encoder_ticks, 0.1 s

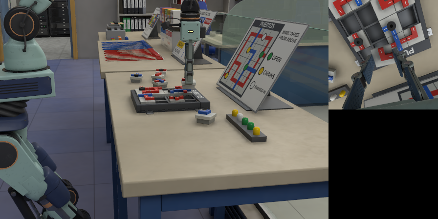R joints 7 36 -20 91 15 56 -7, 529 -189 946, -1 1 -100, 42 91 1, 46. Torso joints 350. Base. Camera -114 -1401 1217, 40 88 -27, 91 -42 0
2123,2456,1818,3086,2215,2686,1967,46,350,0,0,2048

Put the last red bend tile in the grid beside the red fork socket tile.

2176,2458,1835,3086,2200,2675,1851,35,350,0,0,2048
